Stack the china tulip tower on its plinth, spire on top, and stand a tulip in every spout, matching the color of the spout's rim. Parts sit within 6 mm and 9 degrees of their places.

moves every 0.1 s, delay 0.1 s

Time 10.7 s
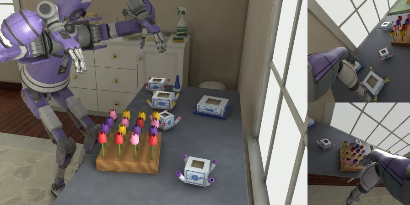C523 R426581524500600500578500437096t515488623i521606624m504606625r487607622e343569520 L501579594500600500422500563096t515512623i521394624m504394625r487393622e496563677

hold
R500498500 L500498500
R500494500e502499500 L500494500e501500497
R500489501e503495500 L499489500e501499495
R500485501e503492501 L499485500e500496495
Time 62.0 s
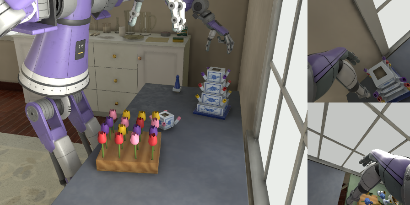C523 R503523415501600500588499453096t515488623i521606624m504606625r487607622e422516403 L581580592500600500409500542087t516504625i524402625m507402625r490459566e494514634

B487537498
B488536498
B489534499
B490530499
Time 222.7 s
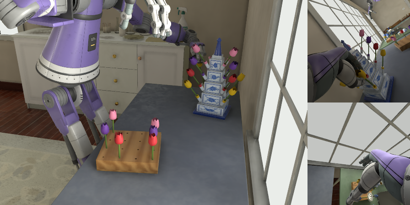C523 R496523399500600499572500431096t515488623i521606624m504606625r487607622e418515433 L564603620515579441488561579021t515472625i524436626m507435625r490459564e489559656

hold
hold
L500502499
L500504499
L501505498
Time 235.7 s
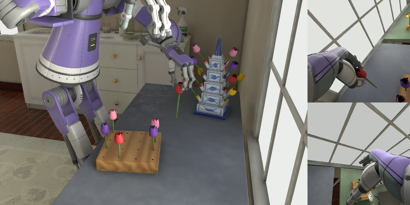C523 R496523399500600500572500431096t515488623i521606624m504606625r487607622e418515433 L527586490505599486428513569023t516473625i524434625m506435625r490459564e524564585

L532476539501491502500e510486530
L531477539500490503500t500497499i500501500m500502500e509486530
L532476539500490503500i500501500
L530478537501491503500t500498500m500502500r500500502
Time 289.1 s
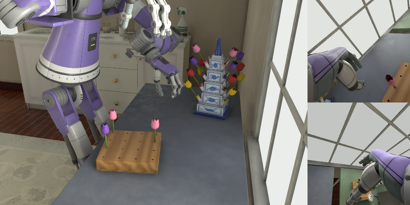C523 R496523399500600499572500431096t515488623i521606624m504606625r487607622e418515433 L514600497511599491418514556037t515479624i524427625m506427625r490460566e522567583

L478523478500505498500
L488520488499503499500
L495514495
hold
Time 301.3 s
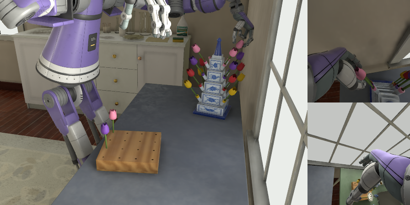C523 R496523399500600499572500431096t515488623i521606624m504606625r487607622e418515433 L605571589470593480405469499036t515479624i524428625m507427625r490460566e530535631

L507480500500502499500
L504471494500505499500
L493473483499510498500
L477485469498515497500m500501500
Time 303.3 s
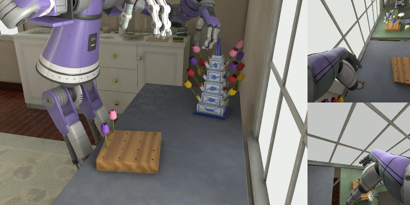C523 R496523399500600499572500431096t515488623i521606624m504606625r487607622e418515433 L546560524476597496457493590036t515479624i524428625m507428625r490460566e533545614

L457518471497519497500
L457521472497519497500
L458522475497519497500
L458524477497519497500
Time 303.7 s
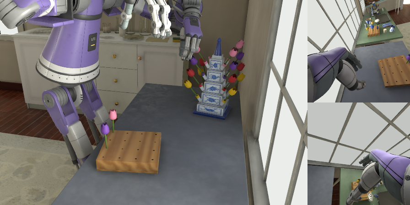C523 R496523399500600499572500431096t515488623i521606624m504606625r487607622e418515433 L528567512480598498483498598036t515479624i524428625m507428625r490460566e532551604

L457525478497519497500
L457525478497518497500
L457525478497518497500
L458525478497518497500
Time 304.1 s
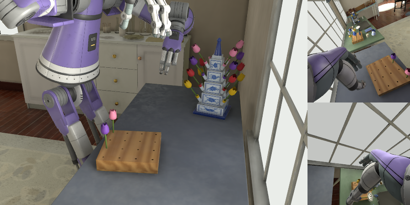C523 R496523399500600499572500431096t515488623i521606624m504606625r487607622e418515433 L510578502484599499511503599036t515479624i524428625m507428625r490460566e529558595

L458525479497519497500
L459525479496519497500
L458525479497519497500
L458525479497518497500
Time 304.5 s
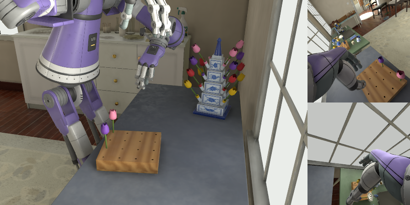C523 R496523399500600499572500431096t515488623i521606624m504606625r487607622e418515433 L492589493488599498538506592036t515479624i524428625m507428625r490460566e524565584

L457525478497518497500
L457526478497518497500
L458526479497517497500
L463527481497515497500
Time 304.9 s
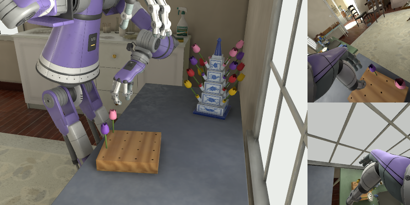C523 R496523399500600499572500431096t515488623i521606624m504606625r487607622e418515433 L473600484492600497562507578036t515479624i524428625m507428625r490460566e516569571

L471525485497512498500
L483521492498507499500
L493514497
L498507499500501500500
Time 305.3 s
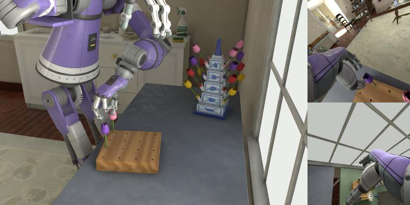C523 R496523399500600499572500431096t515488623i521606624m504606625r487607622e418515433 L461610478495600495575507566036t515479624i524428625m507428625r490460566e508572563

hold
hold
hold
hold
L500506501
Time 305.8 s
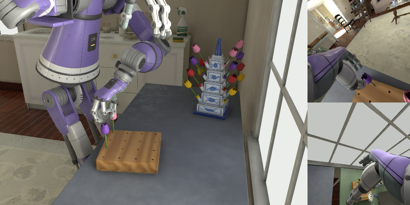C523 R496523399500600499572500431096t515488623i521606624m504606625r487607622e418515433 L461612477495600495576507565036t515479624i524428625m507428625r490460566e508572562

L500512501
L500518500500499500500
L500520500
L499518500
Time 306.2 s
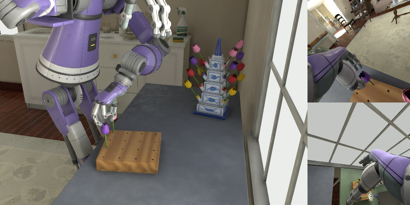C523 R496523399500600499572500431096t515488623i521606624m504606625r487607622e418515433 L461616478495600495575507566036t515479624i524428625m507428625r490460566e506574563

L499514500
L500507500
hold
hold
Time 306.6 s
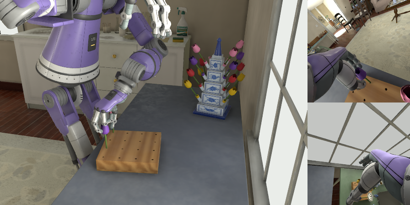C523 R496523399500600499572500431096t515488623i521606624m504606625r487607622e418515433 L460622478495600495575507566036t515479624i524428625m507428625r490460566e505575564

Lt500498500i500503500m500502500
Lt500492500i500505500m500508500
Lt500490500i500505500m500507500
Lt500496500i500505500
Lt500497500i500506500m500499500
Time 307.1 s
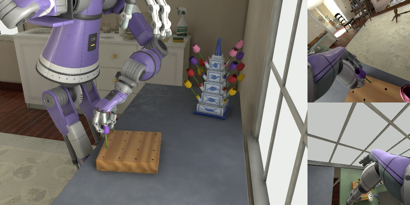C523 R496523399500600499572500431096t515488623i521606624m504606625r487607622e418515433 L460622478495600495575507566025t515472624i524432626m507433625r490460566e505575564

Lt500500499i500501500m500501500
Lt500499500r500500499
Lr500500498
hold
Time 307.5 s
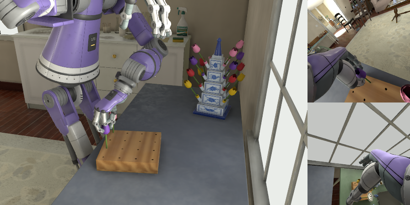C523 R496523399500600499572500431096t515488623i521606624m504606625r487607622e418515433 L460622478495600495575507566023t515472624i524433626m507434625r490460566e505575564

Lt501498500i500502500m500502500
L500499500
L500493500
L500486500t500498499
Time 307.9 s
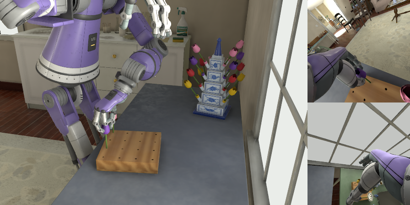C523 R496523399500600500572500431096t515488623i521606624m504606625r487607622e418515433 L460622478495600495575507566022t515472625i524434626m507435626r490460564e505575564

L500478499
L500474499
L500477500
L500483500t500498500e507492497
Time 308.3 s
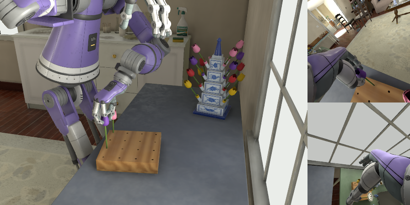C523 R496523399500600499572500431096t515488623i521606624m504606625r487607622e418515433 L460613477495600495575507566022t515472624i524434626m507435626r490460564e507573563

L500491500
hold
hold
hold
L502492501
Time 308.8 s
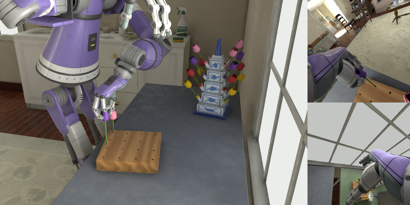C523 R496523399500600500572500431096t515488623i521606624m504606625r487607622e418515433 L460609478495600495575507566022t515472624i524434626m507435626r490460564e509571562

L505483504498500499500
L514475510495499497500
L524472516492499495500
L531468520489499494500
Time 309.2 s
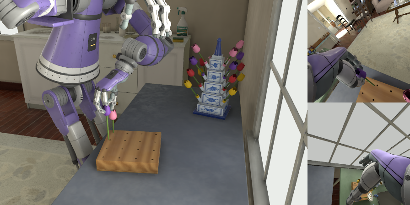C523 R496523399500600500572500431096t515488623i521606624m504606625r487607622e418515433 L463603479497600491575508566022t515471624i524434626m507435626r490460564e512569565

L535465523488498493500
L535464523487498493500
L535464523487498493500
L535466523488498493500
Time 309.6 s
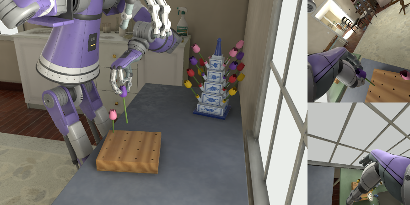C523 R496523399500600500572500431096t515488623i521606624m504606625r487607622e418515433 L478588488507596474574513566022t515471624i524434626m507435626r490460564e522565579

L535466524488498492500m500501499
L535465523487498492500
L535466523487499492500
L535467522487499493500
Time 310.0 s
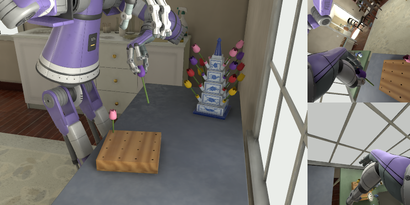C523 R496523399500600500572500431096t515488623i521606624m504606625r487607622e418515433 L493573497518588456574517565021t515471624i524434626m507435625r490460564e528559596

L535467522487498493500
L534467522487498492500
L535466523487498492500
L535466523487498492500
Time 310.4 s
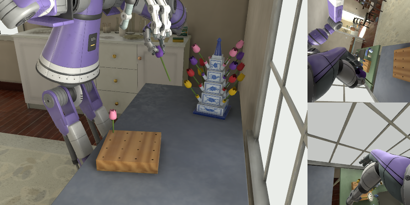C523 R496523399500600500572500431096t515488623i521606624m504606625r487607622e418515433 L509558506528575441574522563021t515471624i524435626m507435625r490460564e530552615

L535467522487498493500
L535468523487498493500
L536470525488498493500
L536473530488498494500
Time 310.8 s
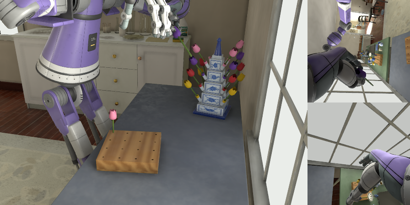C523 R496523399500600500572500431096t515488623i521606624m504606625r487607622e418515433 L524543515537559429575526561021t515471624i524435626m507435625r490460564e526544632

L534478534490498496500
L532484540493498498500t499498499
L529491543495498500500
L526499546498499503500
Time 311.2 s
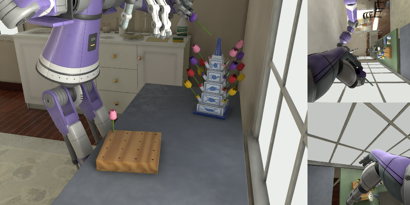C523 R496523399500600500572500431096t515488623i521606624m504606625r487607622e418515433 L539533529543546422575530559021t515471624i524435626m507435625r490460564e518539646

L520506546500499505500t500499500
L515511544502499505500e476493521
L512515543504500506500e478504515
L510519543505500508500
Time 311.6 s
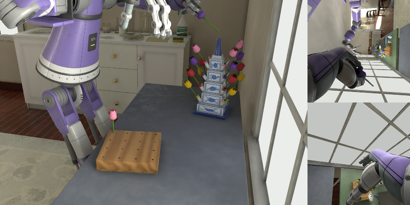C523 R496523399500600500572500431096t515488623i521606624m504606625r487607622e418515433 L548534548542547422572535560021t514471624i524435626m507435625r490460564e507535657

L510521546505500509500t500498500
L510524549506500509500
L509524549507500509500e485511504
L509525549507500510500e488504505
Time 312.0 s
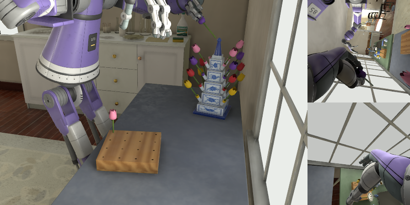C523 R496523399500600500572500431096t515488623i521606624m504606625r487607622e418515433 L553542568536556426568538562021t515471624i524435626m507435625r490460564e499542660

L509525549507500510500e492501504
L510525549507500510500t501498499e495500503
L510524550507499510500m500501500e498496502
L510525550507499510500e501492502
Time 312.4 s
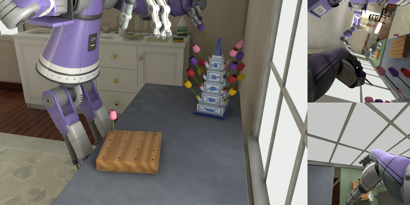C523 R496523399500600500572500431096t515488623i521606624m504606625r487607622e418515433 L557552588528567431563541566021t515471624i524435626m507435625r490460564e496543662

L509525550507500510500e506489501
L509528548507500510500e510486500
L510528543507500509500
L510529531506500507500
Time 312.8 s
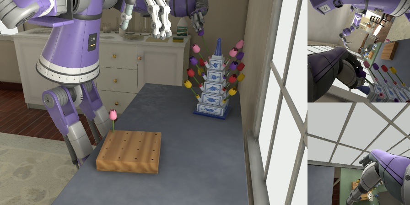C523 R496523399500600500572500431096t515488623i521606624m504606625r487607622e418515433 L561562609520575437557543570021t515471624i524435626m507435625r490460564e498539662

L508529513504500505500
L506525499
L504519493e506505495
L502512494t500499500
